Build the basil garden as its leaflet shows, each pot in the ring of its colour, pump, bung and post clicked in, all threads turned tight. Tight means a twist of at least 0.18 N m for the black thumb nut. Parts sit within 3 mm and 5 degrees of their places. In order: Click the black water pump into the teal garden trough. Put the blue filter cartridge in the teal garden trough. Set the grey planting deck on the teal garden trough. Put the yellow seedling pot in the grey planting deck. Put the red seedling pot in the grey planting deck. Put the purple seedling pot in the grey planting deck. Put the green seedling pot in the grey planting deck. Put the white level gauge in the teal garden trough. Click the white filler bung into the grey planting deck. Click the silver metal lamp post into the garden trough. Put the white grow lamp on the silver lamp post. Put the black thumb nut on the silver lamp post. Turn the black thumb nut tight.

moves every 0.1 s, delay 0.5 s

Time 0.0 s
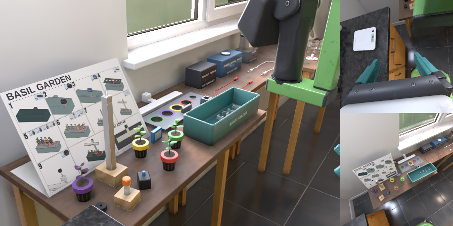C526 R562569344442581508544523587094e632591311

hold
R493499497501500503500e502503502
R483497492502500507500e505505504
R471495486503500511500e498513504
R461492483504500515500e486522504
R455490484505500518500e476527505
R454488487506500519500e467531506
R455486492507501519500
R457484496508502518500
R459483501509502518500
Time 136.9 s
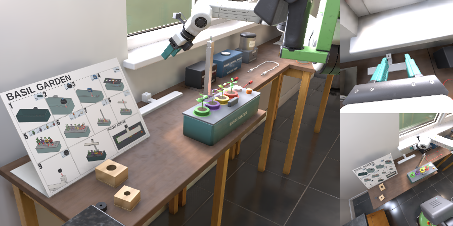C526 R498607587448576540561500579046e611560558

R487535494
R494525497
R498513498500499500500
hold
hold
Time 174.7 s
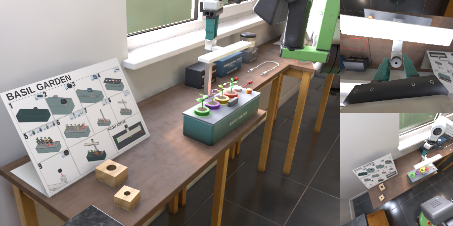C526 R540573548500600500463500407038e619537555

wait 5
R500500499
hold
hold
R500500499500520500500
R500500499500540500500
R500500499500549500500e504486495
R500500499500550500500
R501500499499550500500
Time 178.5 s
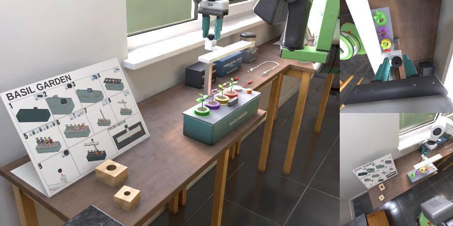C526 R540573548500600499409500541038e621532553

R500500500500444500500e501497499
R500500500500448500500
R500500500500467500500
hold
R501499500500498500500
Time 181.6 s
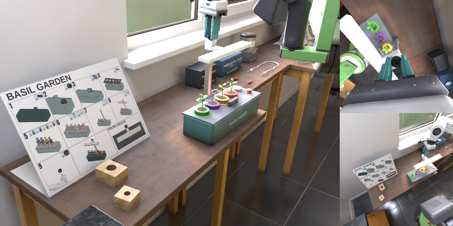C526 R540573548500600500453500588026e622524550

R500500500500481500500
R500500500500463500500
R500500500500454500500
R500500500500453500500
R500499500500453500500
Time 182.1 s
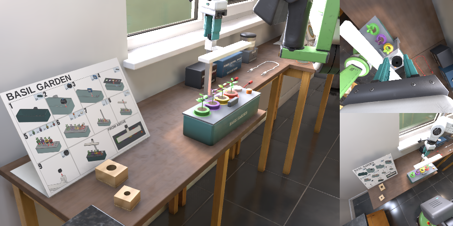C526 R540573548500600500454500589038e622524550

R500500500500453500500
R500500500500453500500
R500500500500453500500e498509503
R500499500500453500500e501497499
R500500500500452500500
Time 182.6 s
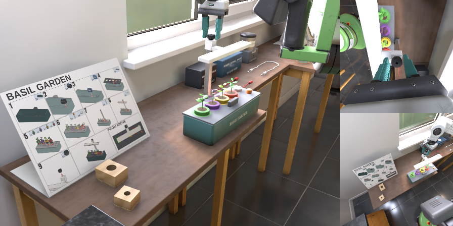C526 R540573548500600500405500530038e621531553

R500500500500452500500
R500500500500456500500
R501499500501472500500
hold
hold
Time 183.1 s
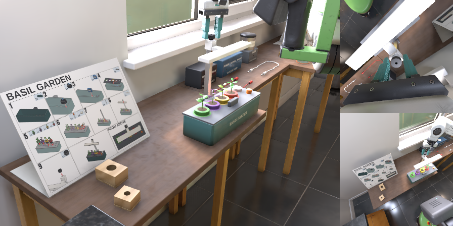C526 R540573548500600500415500447038e620534554

R500500500500500500477
hold
hold
hold
hold
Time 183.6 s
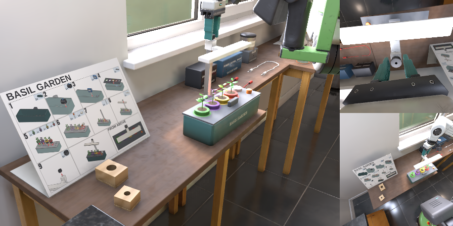C526 R540573548500600500445500416038e619537555

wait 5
R500500499500522500500
R500500499500544500500e504487496
R500500500500553500500
R500499500500554500500
R500499500500554500500
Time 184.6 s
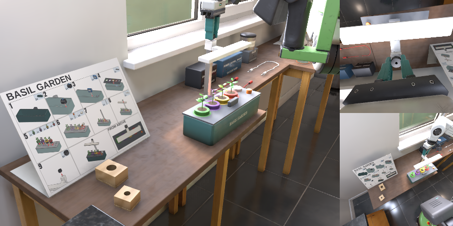C526 R540573548500600500445500416026e619537555

R500499499500554500500
R500499499500554500500
R500499500500554500500
R501499500500553500500e502494497
R501499500500553500500
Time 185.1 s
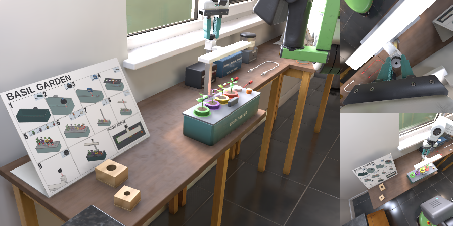C526 R540573548500600500402500481026e621530553

R500499499500554500500e501499500
R501499499500551500512e500502501
R501499499500532500500
R501499499500512500500
hold
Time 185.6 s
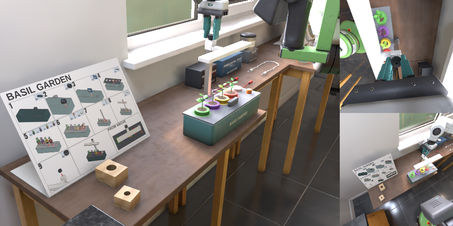C526 R540573548500600500430500571026e622525550

hold
hold
R500500500500496500500
R500500500500480500500
R500500500500462500500
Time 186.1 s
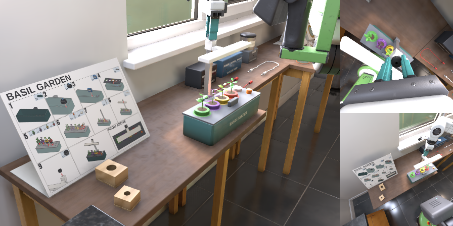C526 R540573548500600500481500598037e622525551

R500500500500453500500
R500500500500451500500
R500499500500450500500
R500499500500450500500
R500500500500451500500
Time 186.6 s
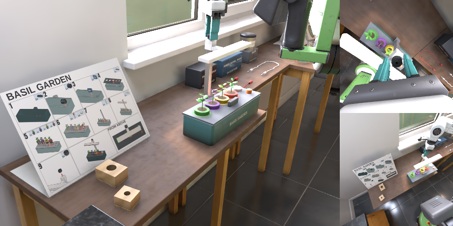C526 R540573548500600500462500592038e622528552

R500500500500451500500e500499500
R500500500500451500500
R501499500500451500500e499503501
R500500500500451500500e500500500
R500499500500451500500e501495498
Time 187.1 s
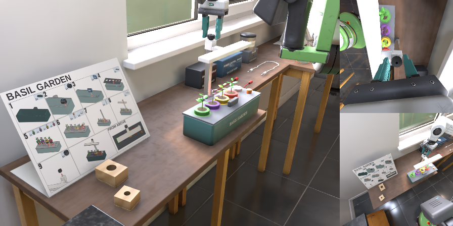C526 R540573548500600500404500527038e620535554

R500500500500450500500
R500500500500454500500
R500500500500471500500
R500499500500489500500
hold
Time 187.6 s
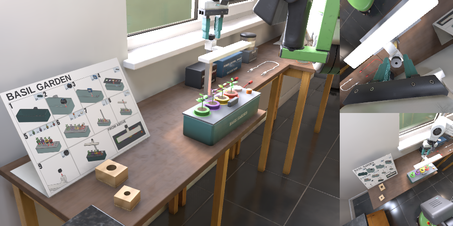C526 R540573548500600500419500442038e620534554

R500500499500500500477
hold
hold
hold
hold
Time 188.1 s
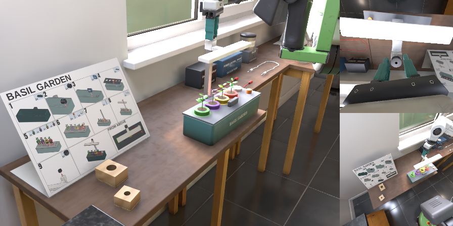C526 R540573548500600500460500408038e619537555

hold
hold
hold
hold
hold
R500499499500522500500
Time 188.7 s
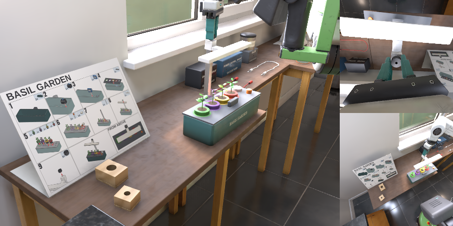C526 R540573548500600500460500408027e619537555

R500499499500544500500
R500499499500553500500
R500499499500554500500e504484495
R500499499500554500500
R500499499500554500500
R500499499500554500500
R500499499500555500500
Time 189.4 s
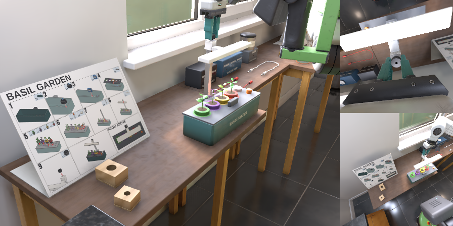C526 R540573548500600500427500431026e620535554

R501499499499555500500e501494497
R501499499499554500500
R500499499499554500500e499502501
R500499499499550500512e499502501
R500499499499532500500
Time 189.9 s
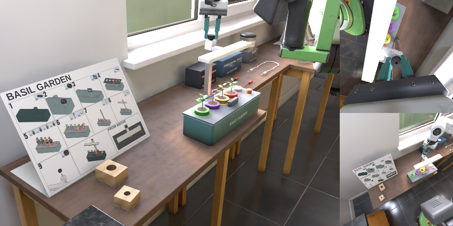C526 R540573548500600500405500532026e622526551

R501499499500513500500
hold
R500500500500496500500
R500500500499478500500
R500500500500459500500
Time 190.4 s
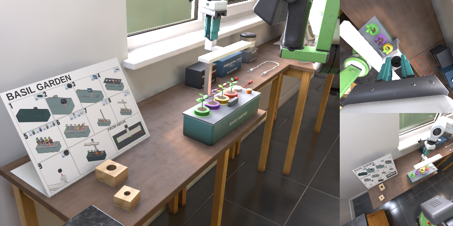C526 R540573548499600500462500593030e622525550

R500500500500449500500
R500500500500447500500
R500499500500447500500
R500499500501447500500
R500500500501447500500e497509503
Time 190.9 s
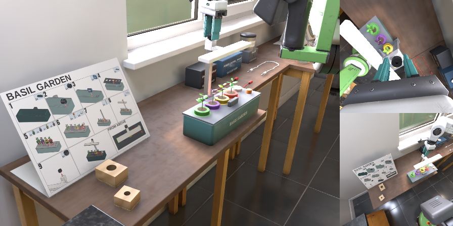C526 R540573548499600500438500579038e622528552

R500500500500447500500e499499500
R501500500500447499500
R501499500500451500500
R500500500500469500500
R500500500500488500500
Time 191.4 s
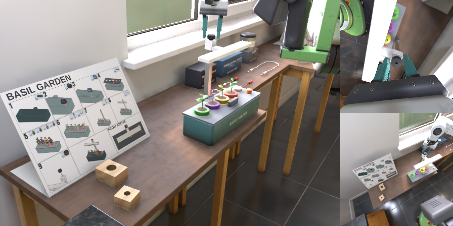C526 R540573548499600500400499493038e620535554

hold
R500499500500500500477
hold
hold
hold
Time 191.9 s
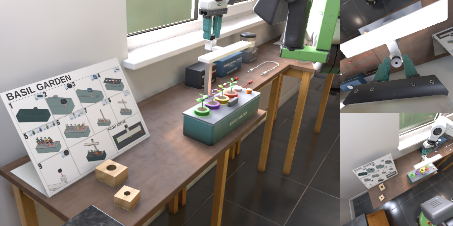C526 R540573548500600500426500433038e620536555

hold
hold
hold
hold
R500500499500522500500
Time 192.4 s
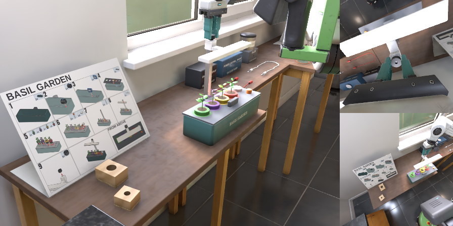C526 R540573548500600500426500433027e620536555

R500500499500544500500
R500500500500553500500e504484494
R500500500500554500500
R500500500500554500500
R500500499500554500500
R501500499500554500500
R501500500500553500500
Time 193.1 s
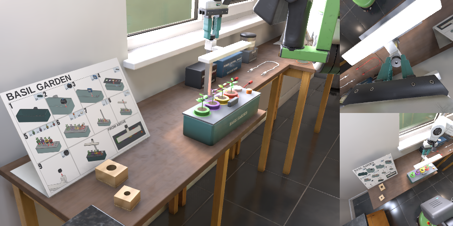C526 R540573548500600500409500459027e620534554

R501500500499553499500e500496499
R500500499499554500500e499501501
R500500499499554500500e499505502
R501500499499550500511
R501500499499532500500
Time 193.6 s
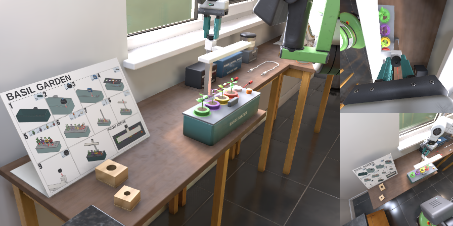C526 R540573548499600500415499553027e622526551

hold
R501500499499502499500
hold
hold
R500500500500496501500
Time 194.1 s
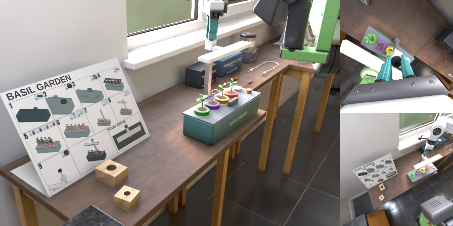C526 R540573548499600500495500600027e622525550

R500499500500478501500
R500499500500459500500
R499500500500450500500
R500500500500448500500
R500500500500447500500
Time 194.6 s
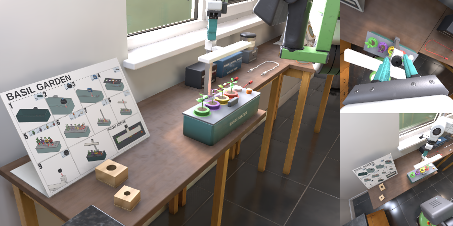C526 R540573548500600500505500600038e623524550

R500500500500447500500
R500500499500447500500
R500499500501448500500e500502501
R500499500500448500500e501499500
R501499500500447500500
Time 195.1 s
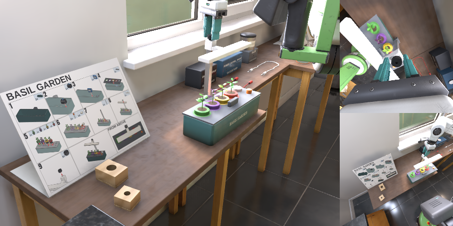C526 R540573548500600500434500575038e621532553

R500501500500447500500e501498499
R500500500500447500500
R501499500500448500500e499503501
R500500500500451500500
R500499500501469500500
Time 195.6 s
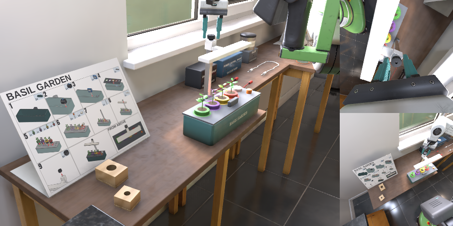C526 R540573548500600500401500488038e620535554

R500500499500488500500
R500500499
R500500500500500500477
hold
hold
